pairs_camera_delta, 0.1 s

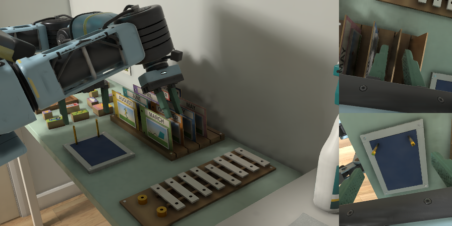R -233 3 1023, 5 91 40, 82 -27 51, 110. L 10 -2 993, 34 94 -2, -82 28 -50, 24. Base. Camera 1278, -5 -92 -39

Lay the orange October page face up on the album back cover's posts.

R: position x=+0 y=+0 z=+0 | L: position x=+0 y=+0 z=+0 grip=-6 | base forward=+0 left=+0 turn_left=+0.0
